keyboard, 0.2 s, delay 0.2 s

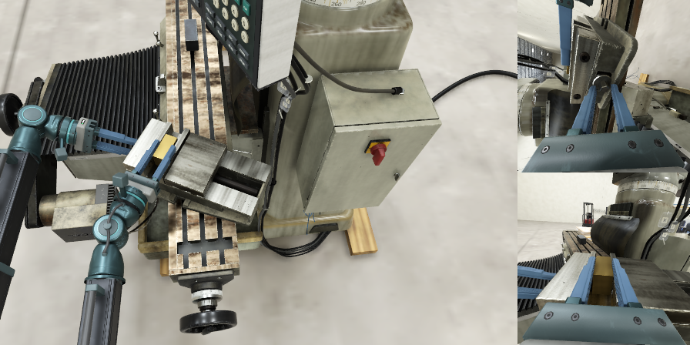R -192 795 511, 34 4 94, 94 0 -34, 32. L -289 864 554, 94 33 -7, -33 90 -30, 28. Camera 898, 4 87 49, 100 -5 0

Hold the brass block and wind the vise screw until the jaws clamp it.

R> x32 L> a2 f2 s2 k10 q3 j1 x4
